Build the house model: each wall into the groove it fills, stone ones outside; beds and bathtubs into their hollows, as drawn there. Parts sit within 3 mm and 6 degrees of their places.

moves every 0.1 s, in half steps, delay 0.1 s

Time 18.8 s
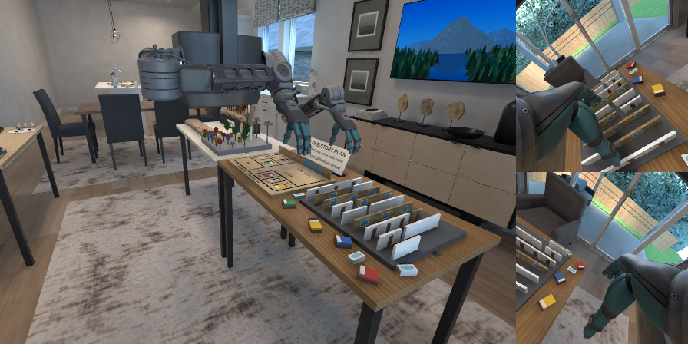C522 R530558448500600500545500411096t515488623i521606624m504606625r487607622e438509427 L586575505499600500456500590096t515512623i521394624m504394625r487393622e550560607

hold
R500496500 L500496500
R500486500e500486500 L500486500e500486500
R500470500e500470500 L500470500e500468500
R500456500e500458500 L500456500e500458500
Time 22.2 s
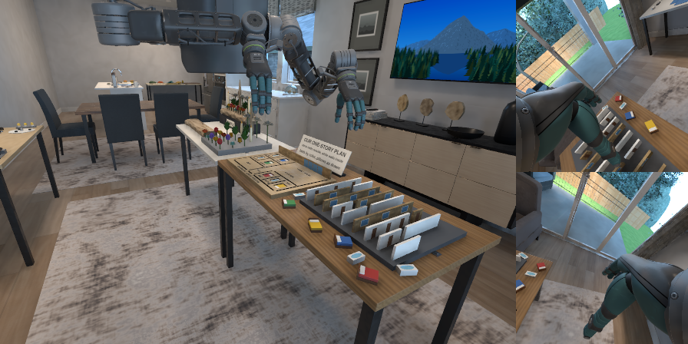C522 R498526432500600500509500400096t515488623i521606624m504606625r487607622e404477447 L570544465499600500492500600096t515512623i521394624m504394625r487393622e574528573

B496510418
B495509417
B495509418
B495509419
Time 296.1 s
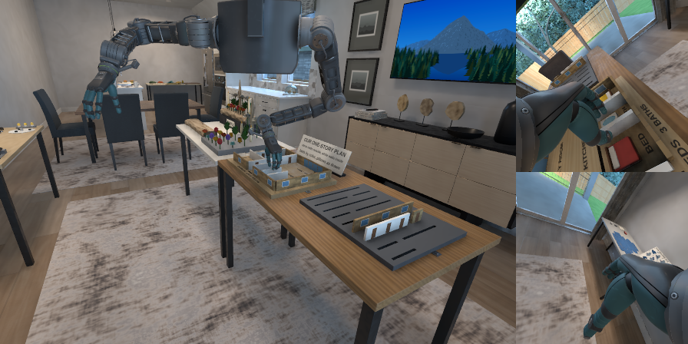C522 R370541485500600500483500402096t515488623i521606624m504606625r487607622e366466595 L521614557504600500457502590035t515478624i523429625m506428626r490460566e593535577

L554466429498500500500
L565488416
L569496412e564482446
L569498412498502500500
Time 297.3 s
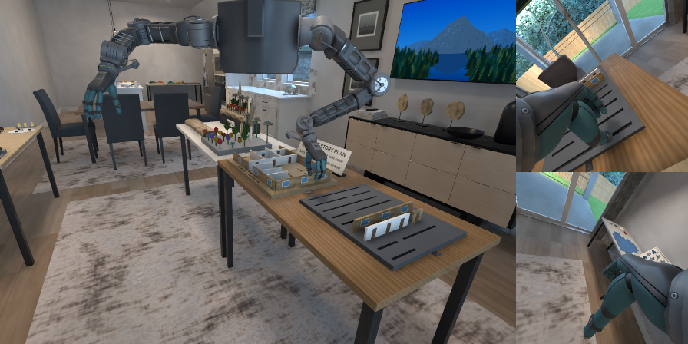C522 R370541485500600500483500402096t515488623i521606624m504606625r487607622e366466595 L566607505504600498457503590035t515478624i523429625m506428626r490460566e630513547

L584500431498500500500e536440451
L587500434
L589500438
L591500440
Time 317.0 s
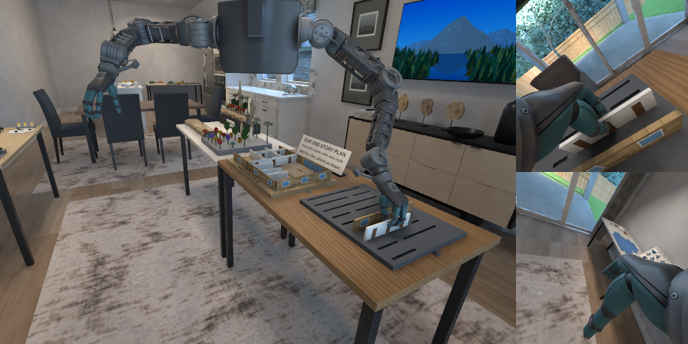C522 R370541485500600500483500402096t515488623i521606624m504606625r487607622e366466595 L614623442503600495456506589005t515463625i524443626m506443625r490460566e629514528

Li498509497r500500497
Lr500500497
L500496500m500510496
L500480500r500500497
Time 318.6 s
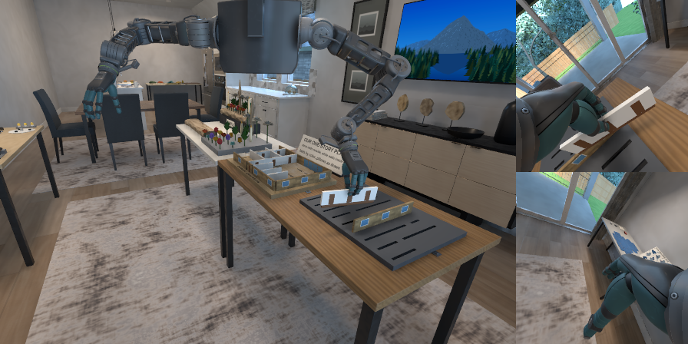C522 R370541485500600500483500402096t515488623i521606624m504606625r487607622e366466595 L579600454502600494480506598003t515461625i524443625m507443626r490458556e635504529

L400500547502536500500e486528499
L404498554502536502500
L407500564500538502500
L418500575500538500500
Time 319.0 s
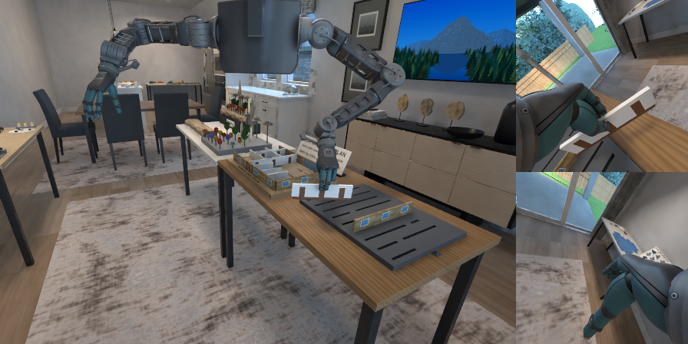C522 R370541485500600500483500402096t515488623i521606624m504606625r487607622e366466595 L555599466500600494510506599003t515461625i524443625m507443626r490458556e631513531

L427500582500536500500
L438500592500536502500
L448500599500538502500
L463500606502538500500
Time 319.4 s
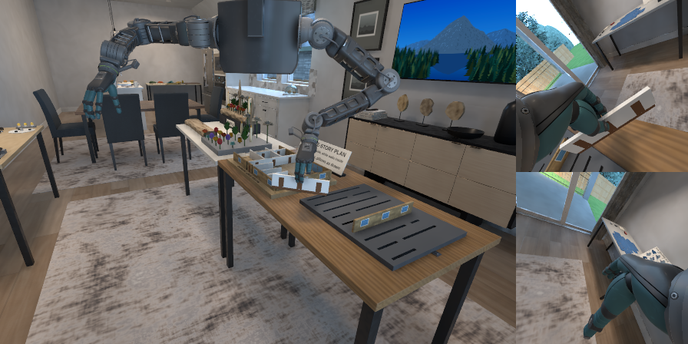C522 R370541485500600500483500402096t515488623i521606624m504606625r487607622e366466595 L539600484498600494537506593003t515461625i524443625m507443626r490458556e630515535

L475500606502538500500e513482513
L487500609500536500500e517474511
L495500611500536500500
L503500612502538500500
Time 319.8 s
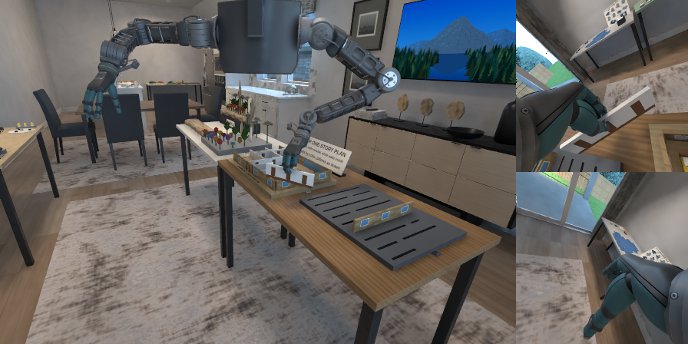C522 R370541485500600500483500402096t515488623i521606624m504606625r487607622e366466595 L534599507497600495561506579003t515461625i524443625m507443626r490458556e633510538

L507500612502538500500
L509500612500538500500
L509502612500536500500
L509502612502532500500
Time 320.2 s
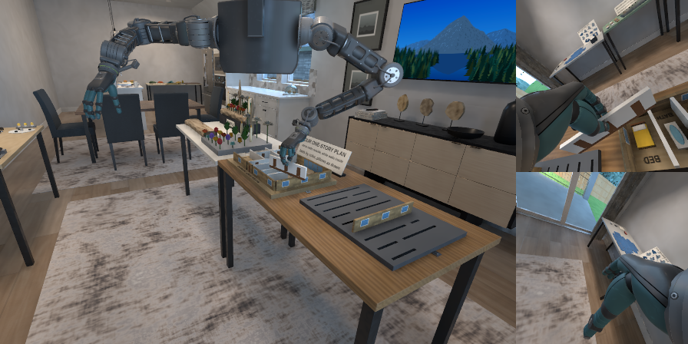C522 R370541485500600500483500402096t515488623i521606624m504606625r487607622e366466595 L536599531496600496580505559003t515461625i524443625m507443626r490458556e636504542

L509502610502528500500
L511506603500520500500
L510510590500510500500
L505516556502504500500
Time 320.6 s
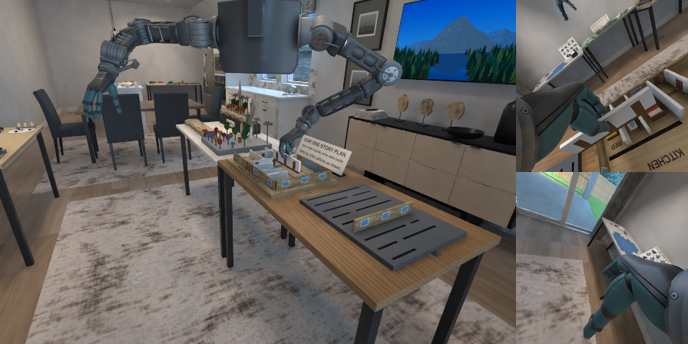C522 R370541485500600500483500402096t515488623i521606624m504606625r487607622e366466595 L538600554496600497590505544003t515461625i524443625m507443626r490458556e636503547

L500518520
L500514500
hold
L500500500
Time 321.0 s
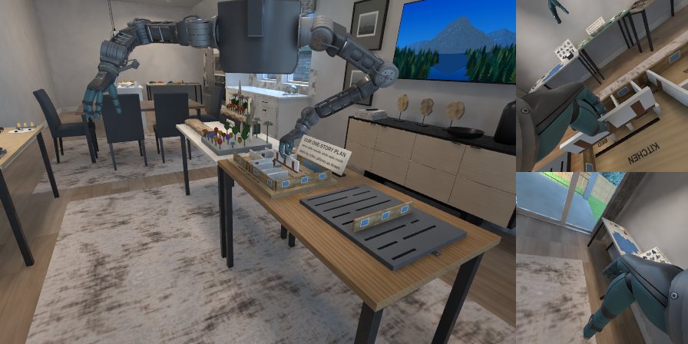C522 R370541485500600500483500402096t515488623i521606624m504606625r487607622e366466595 L538603559496600498590505543003t515461625i524443625m507443626r490458556e635505549

hold
hold
L504502506496500502500
L509506511494500502500t502482493i499508497m498510495r499499500
L507510509496500502500
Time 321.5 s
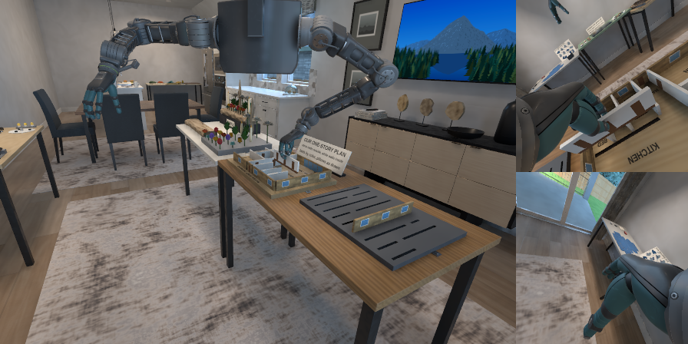C522 R370541485500600500483500402096t515488623i521606624m504606625r487607622e366466595 L538604560495600496590506543003t515461625i524443625m507443626r490458556e635505550

L502516504
L500528500e492518499
L500542500
L500548500m500509496
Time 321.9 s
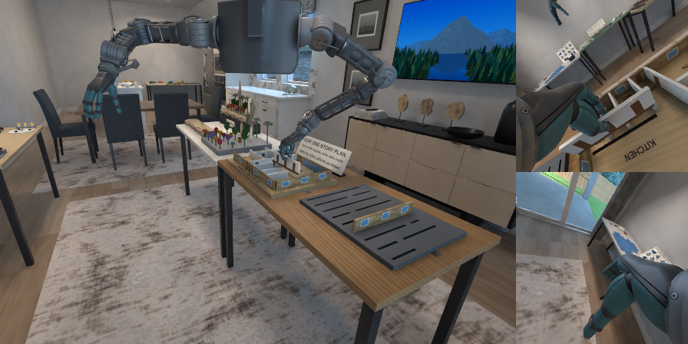C522 R370541485500600500483500402096t515488623i521606624m504606625r487607622e366466595 L539607561494600495590508543003t515461625i524443625m505444625r489457556e634506550

L500548500
L500534500
L500518500
L502506500
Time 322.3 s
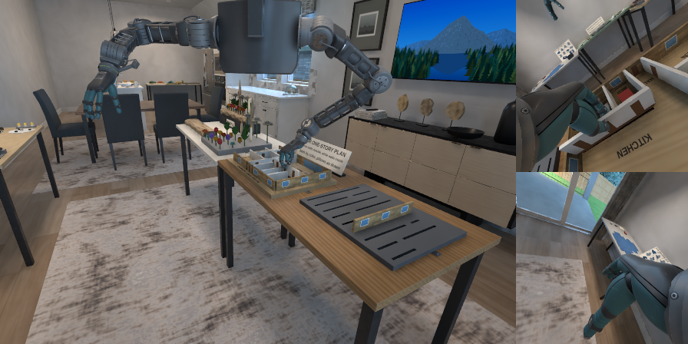C522 R370541485500600500483500402096t515488623i521606624m504606625r487607622e366466595 L539616561494600495590508543003t515461625i524443625m505444625r489457556e631512552

L502502500
hold
hold
hold
hold
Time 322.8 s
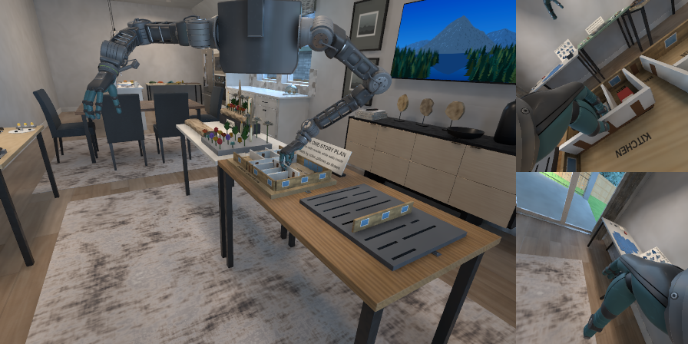C522 R370541485500600500483500402096t515488623i521606624m504606625r487607622e366466595 L539617561494600495590508543003t515461625i524443625m505444625r489457556e631512552

hold
L496502496498502496500
L491504493496504494500
L491502493
L496502498
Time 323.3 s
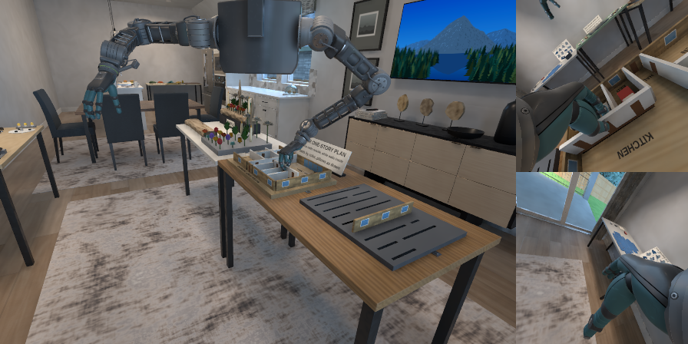C522 R370541485500600500483500402096t515488623i521606624m504606625r487607622e366466595 L538618560496600493591506541003t515461625i524443625m505444625r489457556e630513553

L500506500
L500510500
L500510500
L500508502t501482493
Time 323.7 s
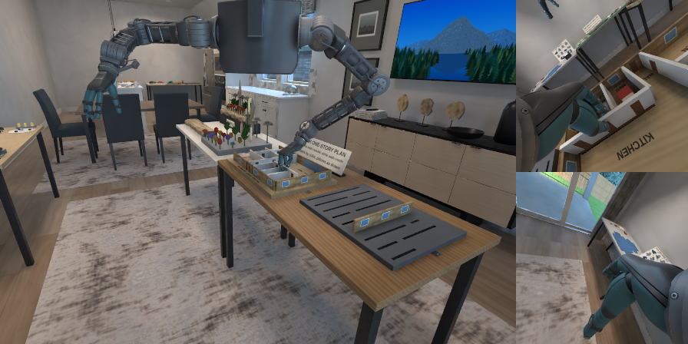C522 R370541485500600500483500402096t515488623i521606624m504606625r487607622e366466595 L538619559496600493591506541003t515461625i524443625m505444625r489457556e629514553

L498508502
L498508502
L500508500504502502500
L502508498
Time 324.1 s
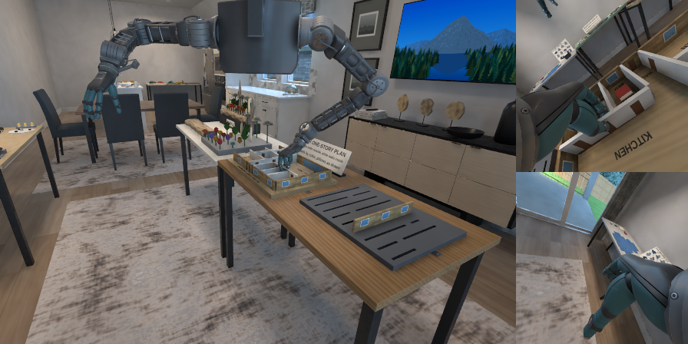C522 R370541485500600500483500402096t515488623i521606624m504606625r487607622e366466595 L538621560496600494591506541003t515461625i524443625m505444625r489457556e629515553

L502506498504500502500
hold
hold
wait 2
Lt501491497i499504499m500504498
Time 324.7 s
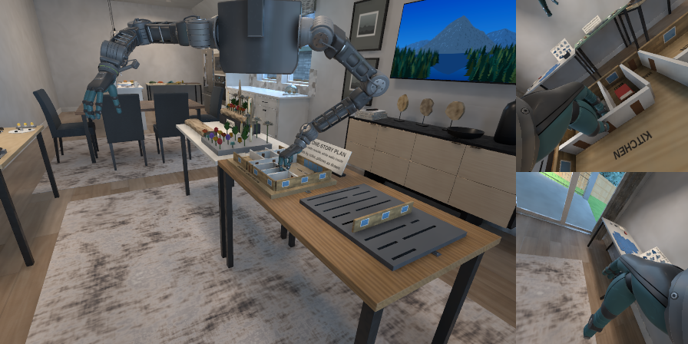C522 R370541485500600500483500402096t515488623i521606624m504606625r487607622e366466595 L538622560495600496591506541003t515461625i524443625m505444625r489457556e629515553

Lt499500500i500501500m500501500
Lt500502500i500498500m500498500
Lt500504500i500496500m500496500
Lt500511499i501489500m500489500r500501502
Lt501516499i500485500m500485500r501502506
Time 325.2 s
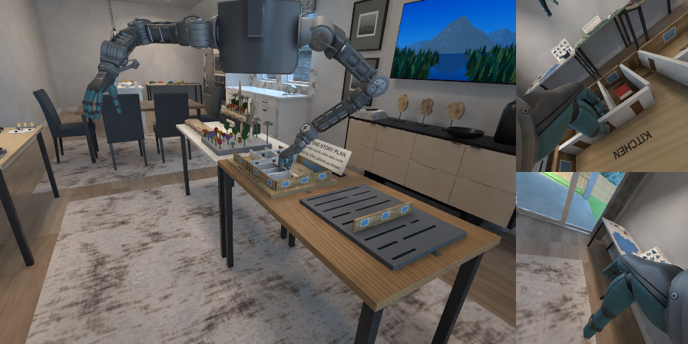C522 R370541485500600500483500402096t515488623i521606624m504606625r487607622e366466595 L538622560495600496591506541009t514465625i524440625m505441625r489457556e629515553

Lt501512500i500490500m501489500r501503507
Lm501495500r501502506
Lt500501500i499500500r500501504
Lr500500503
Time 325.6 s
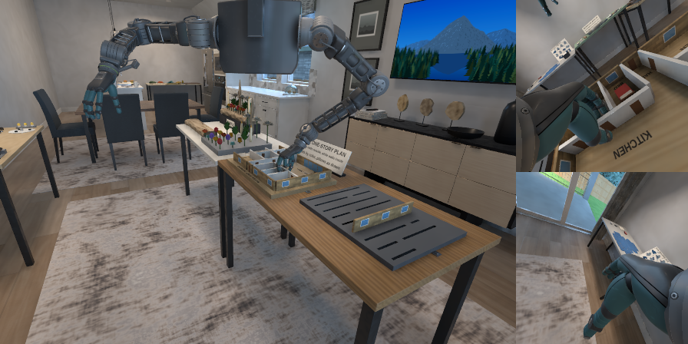C522 R370541485500600500483500402096t515488623i521606624m504606625r487607622e366466595 L538622559495600496591506541035t515478625i524429626m506428626r490460563e629515553

hold
hold
L500488500
L500470500
L501450490
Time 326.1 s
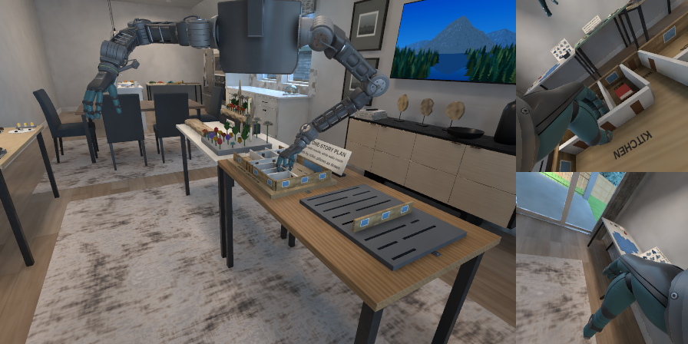C522 R370541485500600500483500402096t515488623i521606624m504606625r487607622e366466595 L538620560495600496591506541034t515478624i523429625m506428626r490460566e630513552

L501432470
L501438442500496500500
L501464414500490500500
L499486396500482500500
